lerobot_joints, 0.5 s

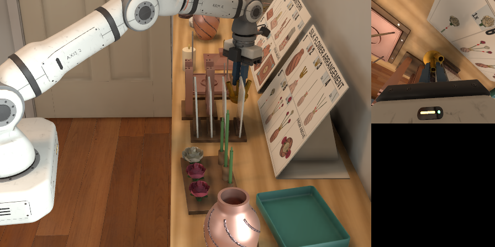R joints -27 63 44 -1 78 -9, 703 324 875, -7 -5 -100, 59 -81 0, 14. Torso joints 456. Base. Camera 327 -1159 1613, 12 86 -50, 99 -14 0
{"j1.pos": -27.0, "j2.pos": 63.3, "j3.pos": 44.0, "j4.pos": -0.9, "j5.pos": 77.7, "j6.pos": -9.1, "grip.pos": 13, "t1.pos": 455.9, "forward.pos": 0.0, "left.pos": 0.0, "turn_left.pos": 0.0}

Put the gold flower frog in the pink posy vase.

{"j1.pos": -26.3, "j2.pos": 50.9, "j3.pos": 49.0, "j4.pos": -1.5, "j5.pos": 76.2, "j6.pos": -27.3, "grip.pos": 0, "t1.pos": 455.9, "forward.pos": -0.1, "left.pos": 0.0, "turn_left.pos": 0.0}
